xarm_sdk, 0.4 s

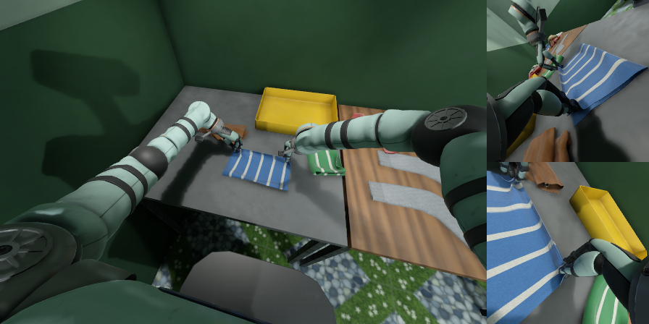R 570 -33 804, -18 -2 -98, 94 30 -17, 0, tips 14 39 105, 19 45 106, 4 36 104. L 575 184 803, 0 -18 -98, -3 98 -18, 0, tips 8 -43 102, 17 -33 102, 1 -45 109. Base. Head 14 49. Camera 123 20 1382, 56 16 -81, 25 -97 -3
right.set_servo_cartesian([569.7, -32.6, 803.6, -169.9, -1.9, 107.4])
right.set_gripper_position(0)
right.move_thumb(14.1, 39.3, 104.6)
right.move_index(18.9, 45.2, 106.4)
right.move_middle(3.6, 35.6, 103.8)
left.set_servo_cartesian([575.1, 184.4, 803.2, -169.7, -0.3, -178.3])
left.set_gripper_position(0)
left.move_thumb(7.9, -43.1, 102.5)
left.move_index(17.4, -33.2, 102.1)
left.move_middle(0.5, -45.5, 108.9)
base.move(0.0, 0.0, 0.0)
head.move(14.3, 48.6)

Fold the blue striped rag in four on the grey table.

right.set_servo_cartesian([569.7, -33.0, 803.7, -169.9, -1.9, 107.4])
right.set_gripper_position(215)
right.move_thumb(13.0, 21.5, 104.5)
right.move_index(17.8, 58.2, 105.9)
right.move_middle(3.6, 57.1, 105.3)
left.set_servo_cartesian([575.7, 185.1, 802.6, -169.7, -0.4, -178.3])
left.set_gripper_position(189)
left.move_thumb(13.4, -21.8, 104.3)
left.move_index(18.4, -54.2, 105.6)
left.move_middle(3.5, -57.1, 105.3)
base.move(0.1, 0.0, 0.0)
head.move(14.2, 48.6)
